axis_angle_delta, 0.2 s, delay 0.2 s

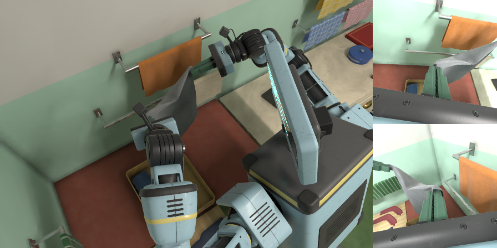R 480 116 587, 38 87 -31, 92 -40 0, 2. L 401 347 594, 79 -23 -57, -28 -96 0, 2. Base. Camera -16 511 1220, 45 -32 -83, -61 -79 -3

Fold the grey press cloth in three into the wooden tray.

right position: -0.2 1.1 -3.2; rotation: -0.85 0.47 0.23 1.9; gripper: 0.0
left position: -1.1 1.6 -3.3; rotation: -0.88 0.40 -0.25 7.4; gripper: 0.0
base: 0.0 0.0 0.0
